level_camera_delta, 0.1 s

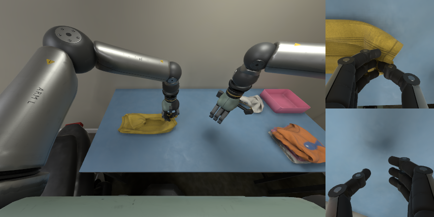R 292 449 342, -1 100 0, -77 -1 -64, 34, tips 0 -27 145, 23 25 147, 0 25 146, -23 25 147. L 45 520 391, 5 100 1, 100 -5 -4, 0, tips 0 5 142, 23 -7 144, 0 -12 147, -23 -7 144. Base. Head 0 49. Camera 601, 0 75 66, 100 0 0

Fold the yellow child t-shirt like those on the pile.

R500500500500500500499t500500500i500500500m500500500r500500500 L488486500499500496500t500495497i500500500m500508497r500501500 B500500500 E501500
